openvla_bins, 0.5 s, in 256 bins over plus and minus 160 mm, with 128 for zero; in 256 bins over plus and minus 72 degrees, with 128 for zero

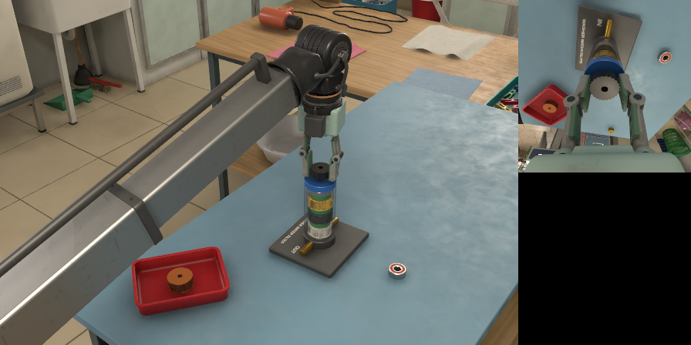R 111 -6 1134, 4 84 54, 92 18 -34, 36. Base. Camera 788, -4 -84 -54

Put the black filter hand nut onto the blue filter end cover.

128 128 128 128 130 129 74 128 128 128
